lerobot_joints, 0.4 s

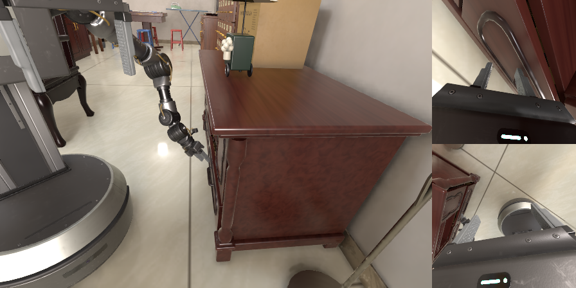R joints 133 -18 -121 76 -55 50 -172, 493 92 642, 0 0 -100, 0 -100 0, 110. L joints -19 55 -44 80 22 -36 141, 261 608 80, 44 44 -78, 89 -11 44, 50. Torso joints 369. Camera 809 -21 720, -51 67 -55, 77 63 5
{"right_j1.pos": 132.7, "right_j2.pos": -17.5, "right_j3.pos": -120.5, "right_j4.pos": 75.7, "right_j5.pos": -54.9, "right_j6.pos": 49.7, "right_j7.pos": -172.2, "right_grip.pos": 100, "left_j1.pos": -18.9, "left_j2.pos": 54.8, "left_j3.pos": -44.4, "left_j4.pos": 80.3, "left_j5.pos": 22.1, "left_j6.pos": -35.7, "left_j7.pos": 140.6, "left_grip.pos": 45, "t1.pos": 369.2}

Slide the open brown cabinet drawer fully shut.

{"right_j1.pos": 132.7, "right_j2.pos": -17.6, "right_j3.pos": -120.6, "right_j4.pos": 75.6, "right_j5.pos": -54.9, "right_j6.pos": 49.8, "right_j7.pos": -172.2, "right_grip.pos": 100, "left_j1.pos": -17.4, "left_j2.pos": 54.1, "left_j3.pos": -44.0, "left_j4.pos": 78.0, "left_j5.pos": 22.0, "left_j6.pos": -35.0, "left_j7.pos": 139.8, "left_grip.pos": 45, "t1.pos": 369.2}
